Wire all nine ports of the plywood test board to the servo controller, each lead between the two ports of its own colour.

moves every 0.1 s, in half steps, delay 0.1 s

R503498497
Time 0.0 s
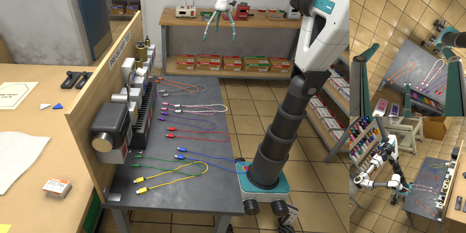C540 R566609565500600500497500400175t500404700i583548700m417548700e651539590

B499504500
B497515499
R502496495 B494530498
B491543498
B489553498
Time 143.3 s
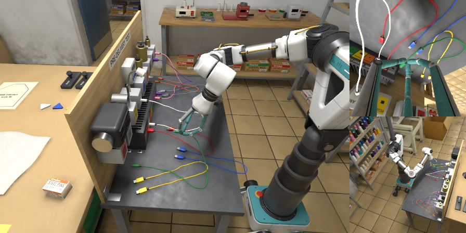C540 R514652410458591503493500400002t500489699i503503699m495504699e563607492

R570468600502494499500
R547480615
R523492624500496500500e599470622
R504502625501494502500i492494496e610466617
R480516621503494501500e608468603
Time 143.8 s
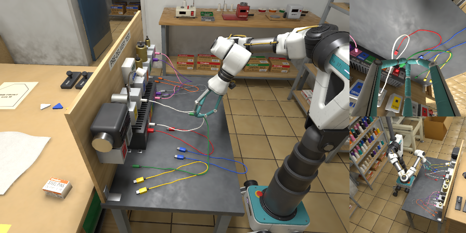C540 R528646432458591501497499400003t500489699i503503699m494504699e578603515

R461528612503494501500
R438538601500494500500
R423546587501494502500
R412550577501494502500
R407554566502494504500
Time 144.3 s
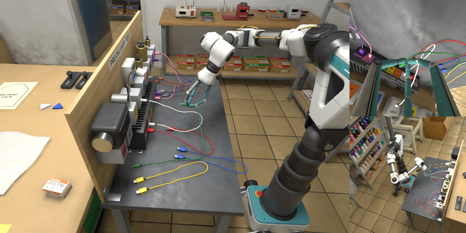C540 R518653457457590499502500400003t500489699i503504699m494504699e597599531

R408556559502494504500
R415556549
R431548536501496502500
R448540521
R473524508501498502500m508494497
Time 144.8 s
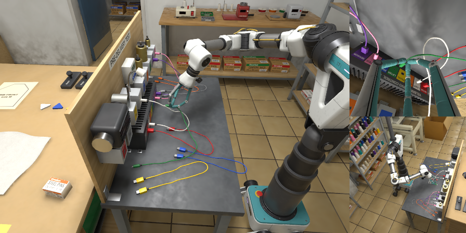C540 R498666470457590498506500400003t500489699i503504699m494504699e597602530

R489508500t500508498i491493496
hold
Rt500507498i492494497m507495497
Ri492494496
Rt500508497
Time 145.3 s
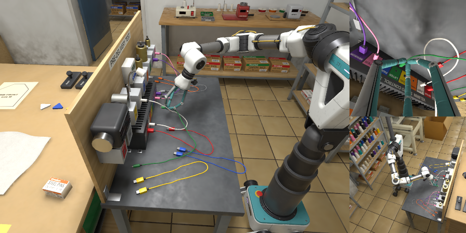C540 R494669471456590498507501400003t500489699i503504699m494504699e596604528

Ri491493495m509494496
Ri492494496m507495496
Rm507495497
hold
hold
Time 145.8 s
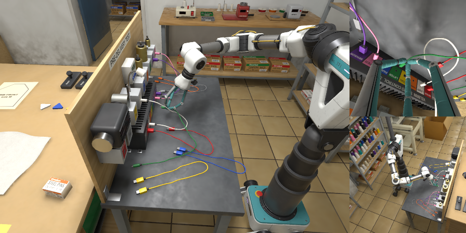C540 R494669471456590498507501400003t500489699i503504699m494504699e596604528

Rt500507498
R501498497
R490496498499494498500
R476496500498490496500
R465494500499488494500
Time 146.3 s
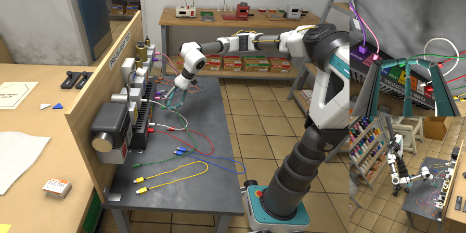C540 R494669471456590497508501400003t500489699i503504699m494505699e595604528

R467494500499490494500
R469496499500494496500
R473496499e479496488
R476496500
R478496499
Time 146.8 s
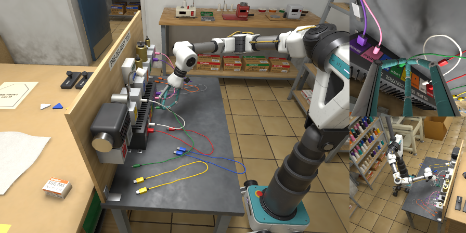C540 R487669471460592494514499401003t500489699i503504699m494505699e590604525

R484496498
hold
hold
hold
R491496500
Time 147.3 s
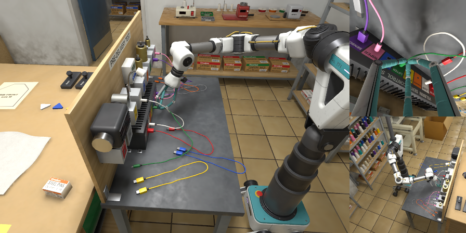C540 R484669471461592494514499401003t500490699i504504699m495505699e588604523

R485496500
R480496500i491493496
R478494501
R482494499
hold
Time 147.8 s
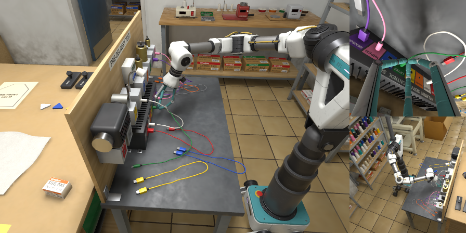C540 R482669472461592494514499401003t500490699i504505700m495505699e586604522

Rt500507498i489491495m508492496
Rt500508498
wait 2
R487498499
R488500499
R489502496
R493500494
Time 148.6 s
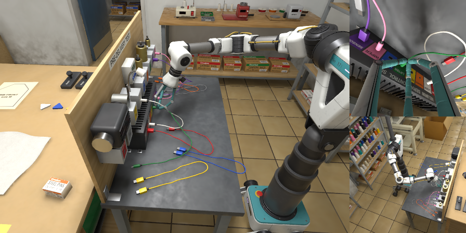C540 R482669472461592494514499401003t500491699i504505700m495506699e586604522

R500498489
R507496486
R509496485
hold
hold
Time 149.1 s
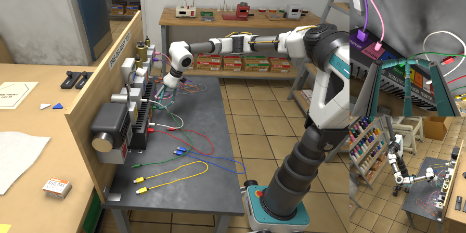C540 R483669471460592494514500401002t500489700i503503699m494503699e587604522

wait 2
Rt500506497i496497497m505498497
Rt500500499i505502500m498502500
Rt500496500i511506501m493505501
Rt500496500i512506501m493505501
Rt500497500i507504501
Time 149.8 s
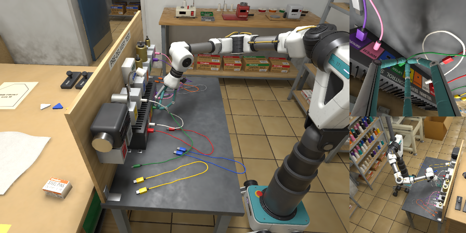C540 R483669470460592494514500401009t500486699i508504699m491505699e587604522

Rt500498500i502501500
hold
R504494500
R514480502
R528462505t500497500i503502500m497502500
R547446503t500496500i504503500m495503500
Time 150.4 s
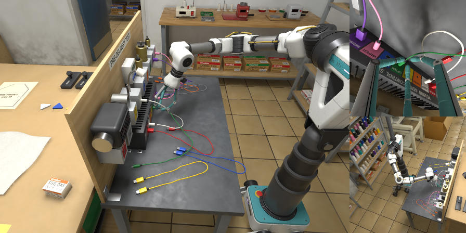C540 R484668470460592494514500401020t500483699i514508700m486508699e587604523

R567440498
R589440493
R605444485
R608446467
R601452441501498497500
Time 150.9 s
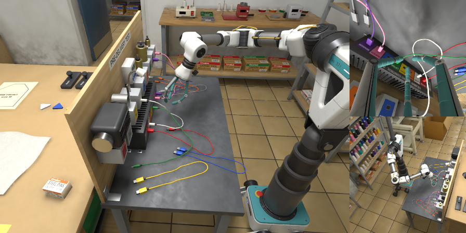C540 R499656470460591494514500401030t500479700i518511700m481511699e596598531

R577464413
R549474390e452506471
R523484376e427514450
R506492368
R499496367500498500500
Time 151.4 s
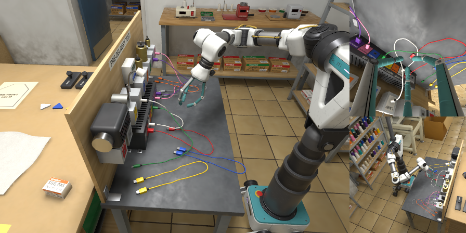C540 R514649451460592494515500401030t500479700i518511700m481511699e591598528

R494498366
R493496369
R495498368
R495498368e427508401
R495498368500498500500e432506394
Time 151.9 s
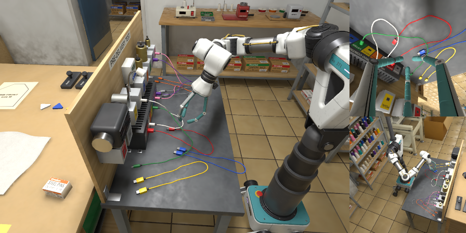C540 R513649422461592494515500401030t500479700i518511700m481511699e571603507

R487498370e440504391
R478502374e448504390
R455508386
R432518403
R407526435500498500500
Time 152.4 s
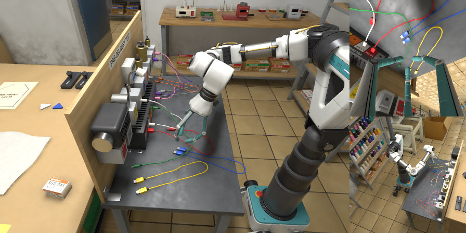C540 R508649394461592494516500401030t500479700i518511700m481511699e557604482

R389530464
R381534488
R377536501
R382538507
R391540507
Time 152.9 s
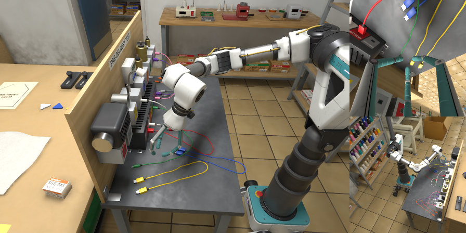C540 R484657385462592494517500401030t500479700i518511700m481511699e553603467

R419544506
R451544504
R481530502
hold
hold
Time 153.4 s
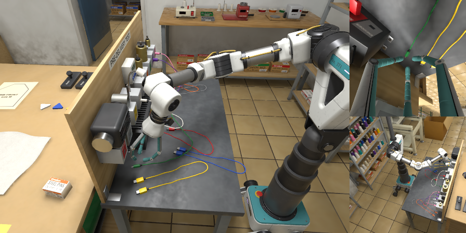C540 R468666386462592494517500401030t500479700i518511700m481511699e552604460

R502498499
hold
R502502499500498500500
R502520499500494500500
R503540501500490500500
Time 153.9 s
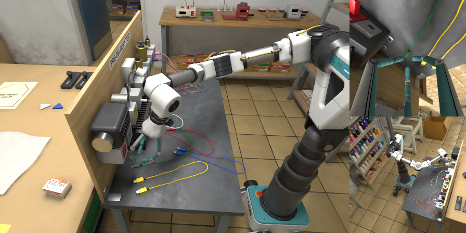C540 R468667386461592493518500402030t500479700i518511700m481511699e552604461

R505552502500490500500
R505550502500492500500
R504546500
R502538499
R503526497
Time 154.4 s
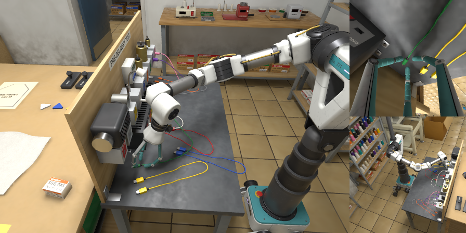C540 R468678387462592491523500403030t500479700i518511700m481511699e554609461

Ri501500500
R502506499500500500500
Rt500503500i502500502m502499500
Rt500505500i500499502m504498500
Rt500505500i500499502m504498500
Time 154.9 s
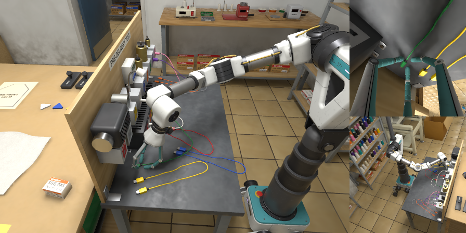C540 R468680386462592490524499403025t500481700i513509698m482510699e554611461

Rt500505500i499499502m504498500
Rt500505500i499499502m504497500
Rt500505500i499498501m504497500
Rt500505500i499498501m504497500
Rt500505500i498498501m504498500
